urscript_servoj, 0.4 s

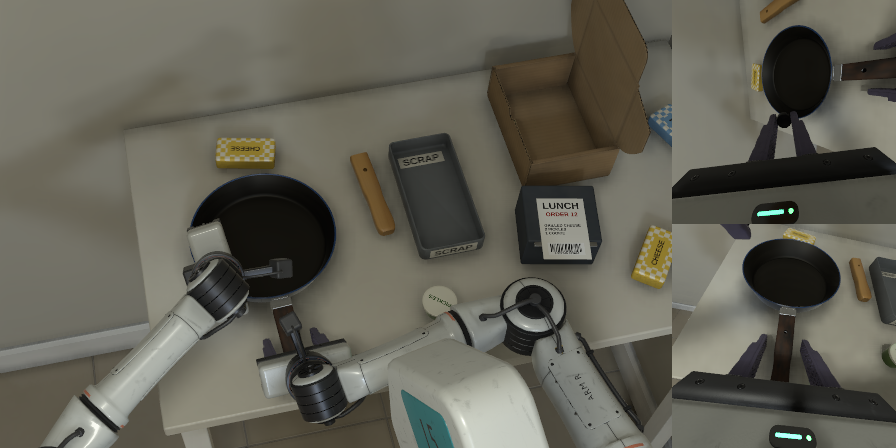R joints 89 -2 -93 95 -132 94 99, 512 84 42, 66 -2 -75, -3 -100 0, 62. L joints 100 41 -85 99 -114 74 154, 632 160 160, 66 -9 -74, -75 -8 -66, 25. Torso joints 268. Camera -166 231 1481, 51 -16 -85, -29 -96 1
servoj([1.5611, -0.0357, -1.6167, 1.6614, -2.3009, 1.6439, 1.7203]) # right
rq_move(131) # right
servoj([1.7394, 0.7076, -1.4789, 1.7258, -1.9877, 1.2916, 2.6837]) # left
rq_move(206) # left
set_torso([0.268])

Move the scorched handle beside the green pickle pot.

servoj([1.5620, -0.0358, -1.6158, 1.6613, -2.3000, 1.6445, 1.7199]) # right
rq_move(202) # right
rq_move(255) # left
